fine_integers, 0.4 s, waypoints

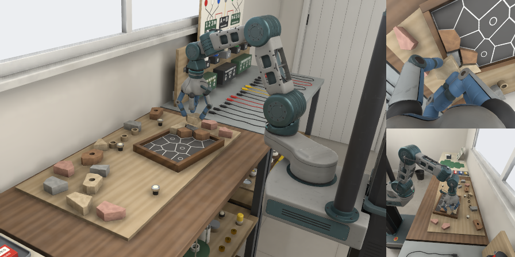R 582 -160 111, 1 0 -100, 97 26 1, 53, tips 0 -36 159, -23 0 97, 0 36 159, 15 0 130. Base. Camera -81 1128 719, 41 -81 -42, -88 -48 6
58170,-15954,11067,19064,24854,21,5298,0,-3578,15890,-2279,0,9696,0,3620,15856,1475,0,12958,0,0,0

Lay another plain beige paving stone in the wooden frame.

53008,-8557,10246,14256,27982,1,3898,0,-2700,15649,-2338,0,9899,0,2059,15354,1725,0,12699,3,0,-6
